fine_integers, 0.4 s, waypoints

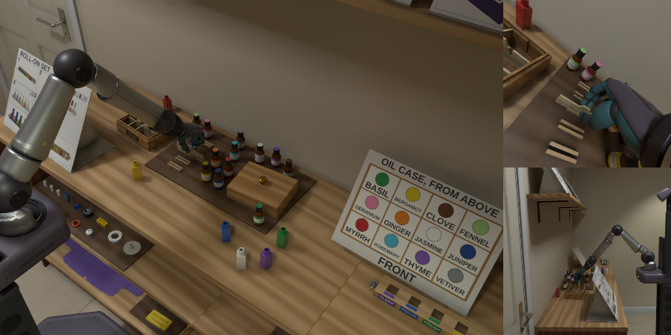R 666 -62 49, 6 0 -100, 100 -1 6, 12, tips 15 33 124, 24 61 125, 6 61 125, -10 40 66, -21 39 60. Base. Camera -330 -1042 1207, 60 43 -67, 59 -80 2
66607,-6195,4878,22027,21829,683,1232,1523,3331,12386,2352,6051,12533,639,6074,12540,-965,4011,6567,-2098,3879,5989,0,0,0

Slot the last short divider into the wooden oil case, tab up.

66575,-6142,4634,22035,21844,541,1256,1535,3312,12389,2354,6102,12532,637,6081,12537,-968,4025,6489,-2075,3871,5996,2,15,0
